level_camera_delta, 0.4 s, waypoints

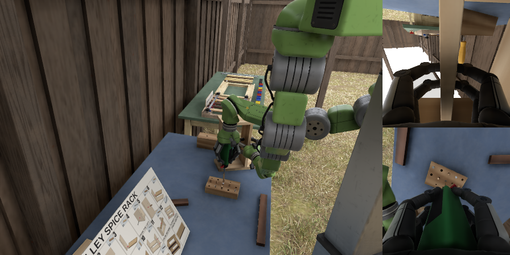R 169 617 969, -2 100 2, -99 -1 -13, 18, tips 20 -16 145, 18 18 145, -18 18 145, -18 -18 145. L 299 650 1198, -19 -1 98, -98 0 -19, 9, tips 18 12 130, 18 -13 130, -18 -13 131, -18 13 131. Base. Camera 790, 1 43 90, 100 -3 0

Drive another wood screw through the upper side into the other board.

R501506500499500499486t498529484i500459475m500458474r500541475 L500500500498501500491t500480484i501532462m501533473r501468477 B500500501
